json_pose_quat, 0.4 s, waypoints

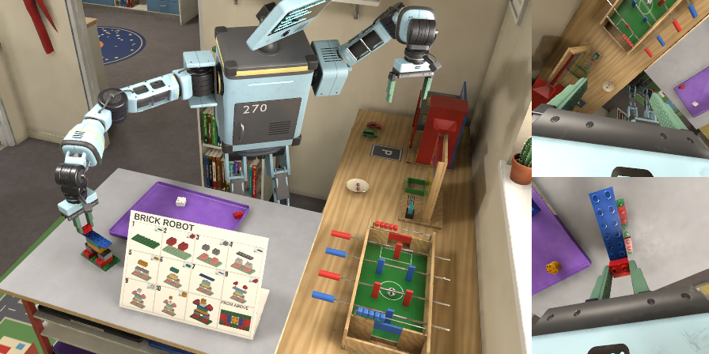R 422 -695 117, 0 1 -100, 64 -77 -1, 30. L 473 354 512, 0 0 -100, 0 -100 0, 110. Base. Camera 1686 -427 1175, -78 21 -59, 24 97 3
{"right": {"position": [0.422, -0.695, 0.117], "rotation": [0.004, -0.940, -0.342, -0.001], "gripper": 0.030}, "left": {"position": [0.473, 0.354, 0.512], "rotation": [0.000, 1.000, 0.000, 0.000], "gripper": 0.110}, "base": [0.000, 0.000, 0.000]}

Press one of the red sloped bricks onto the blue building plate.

{"right": {"position": [0.424, -0.693, 0.108], "gripper": 0.000}, "left": {"position": [0.474, 0.354, 0.512]}}
